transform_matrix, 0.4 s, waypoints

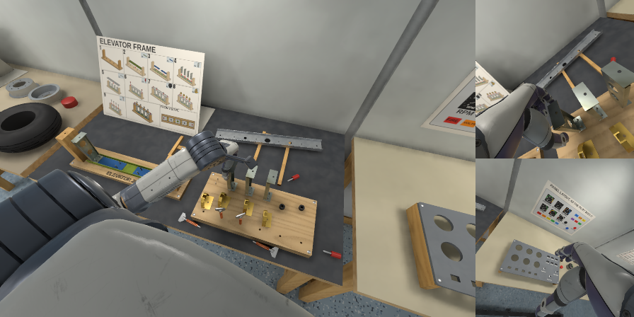R 392 -470 556, 0 0 -100, 100 0 0, 96, tips 15 -12 123, 21 106 124, 4 106 125, -13 107 122, -28 104 102. L 427 283 146, 0 -1 -100, -96 -28 0, 39, tips 15 -10 124, 15 -84 125, 6 -44 74, -10 -40 66, -21 -39 59. Base. Camera 112 42 699, 51 34 -79, 56 -83 0
right matrix: 0.001 1.000 0.000 0.392 1.000 -0.001 0.000 -0.470 0.000 0.000 -1.000 0.556; gripper: 0.096; thumb: 0.015 -0.012 0.123; index: 0.021 0.106 0.124; middle: 0.004 0.106 0.125; ring: -0.013 0.107 0.122; little: -0.028 0.104 0.102
left matrix: 0.277 -0.961 -0.003 0.427 -0.961 -0.277 -0.005 0.283 0.004 0.004 -1.000 0.146; gripper: 0.039; thumb: 0.015 -0.010 0.124; index: 0.015 -0.084 0.125; middle: 0.006 -0.044 0.074; ring: -0.010 -0.040 0.066; little: -0.021 -0.039 0.059
base: 0.000 0.000 0.000

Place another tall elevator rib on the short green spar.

right matrix: 0.001 1.000 0.000 0.392 1.000 -0.001 0.000 -0.469 0.000 0.000 -1.000 0.557
left matrix: 0.275 -0.961 0.004 0.427 -0.961 -0.275 -0.007 0.283 0.008 -0.002 -1.000 0.146; gripper: 0.031; thumb: 0.015 -0.015 0.124; index: 0.015 -0.077 0.125; middle: 0.006 -0.043 0.073; ring: -0.010 -0.041 0.065; little: -0.021 -0.039 0.060
base: 0.000 -0.001 0.000
